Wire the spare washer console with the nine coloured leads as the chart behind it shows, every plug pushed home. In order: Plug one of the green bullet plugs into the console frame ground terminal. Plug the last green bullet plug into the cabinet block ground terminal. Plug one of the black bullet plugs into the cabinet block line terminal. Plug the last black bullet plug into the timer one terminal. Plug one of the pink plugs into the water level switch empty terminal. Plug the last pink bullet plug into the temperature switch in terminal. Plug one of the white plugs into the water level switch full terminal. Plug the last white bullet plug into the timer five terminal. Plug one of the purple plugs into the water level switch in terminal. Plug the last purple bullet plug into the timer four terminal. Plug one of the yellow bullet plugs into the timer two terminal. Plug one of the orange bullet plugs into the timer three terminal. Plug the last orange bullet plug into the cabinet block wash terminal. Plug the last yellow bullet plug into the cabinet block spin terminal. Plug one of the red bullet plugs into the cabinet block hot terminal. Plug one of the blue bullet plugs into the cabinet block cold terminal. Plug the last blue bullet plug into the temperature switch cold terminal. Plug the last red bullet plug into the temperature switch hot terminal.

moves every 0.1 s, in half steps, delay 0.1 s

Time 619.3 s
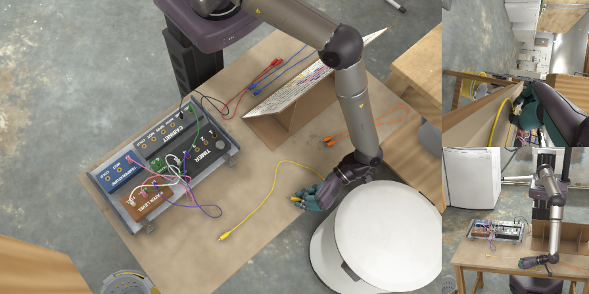C567 R544786330419557510483493402004t512534624i515562627m507543574r490540566l478539560e556683390

Rt503505500
Rt502505500i501489498
Rt503504499i502489497
Rt503508497i502485495m500500497r500500498l501501498
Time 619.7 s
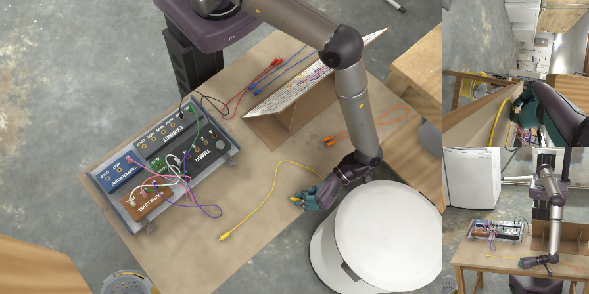C567 R544786330419557510483493402000t512536625i515560627m507543574r490540566l478539560e556683390

Rt504509497i503483495r500500497
R494508505t503510497m500500497l501500497
Ri503483495m500500497r500500497l500500497
Rm500500497r500500497
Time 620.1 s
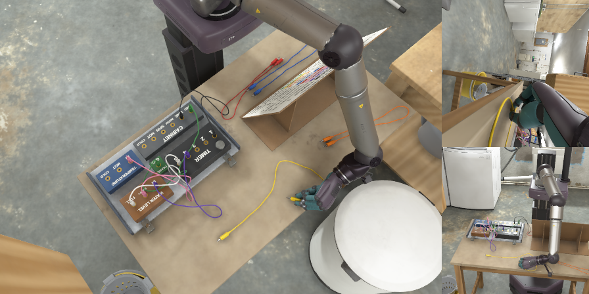C567 R544786330419557510483493402000t513537624i515559627m507544571r490540563l479539557e556683390

hold
Rm500500497r500500497l500501498
hold
Rm500500497r500501497l500501498
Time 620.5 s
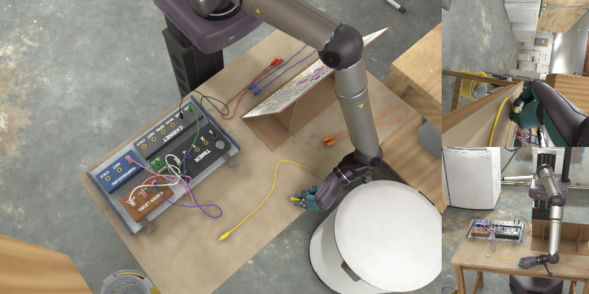C567 R544786330419557510483493402000t513538624i515559627m507544567r491540560l479540554e556683390

Rt503513496i504479493m500500497l500501498
Rt503516494i504476491
R495496504m500501498r499501499l500501498
R499480502t503516494i502476491r499501499
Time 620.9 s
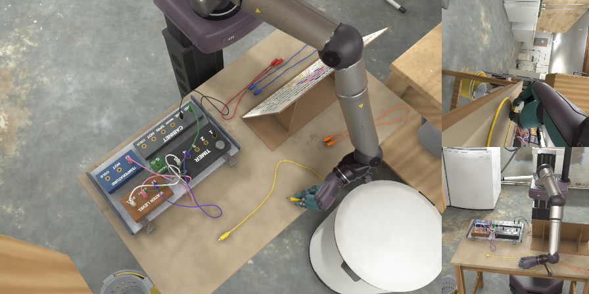C567 R543785329418557510483492402000t514538624i519559628m507544564r491541557l478541552e556683390

R504458501m500501499
R503432500e505426496
R497400500t506511497i497484494r500501499
R492382501t507507498i497489496
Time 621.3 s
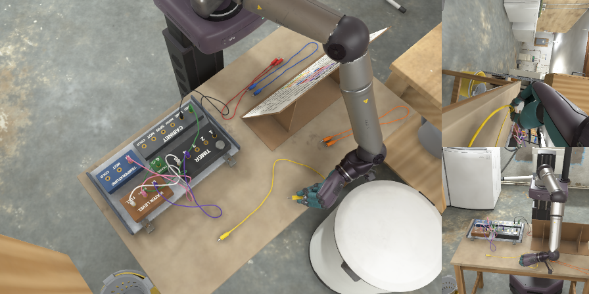C567 R544778329419558511483494402000t510538624i521556627m507545563r490542556l478542551e557676390

R482372502504498501500r500501500l500500501
R464372499511496505500t505512497i501487496
R434388500521494508500t502516495i502486495e467380491
R401416501532492510500t500512497i502488497e453394479
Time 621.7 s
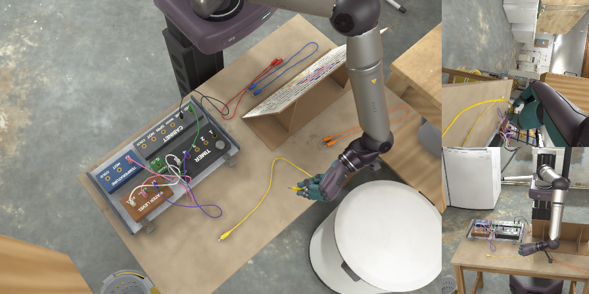C567 R541757329418556511485497401001t515535625i516556627m507545563r490543556l478542551e557655392

R378446507539492508500t499511496m500500501e440406467
R363470513542492503500
R360484521545492495500
R360496531544494487500t500511497r500500501
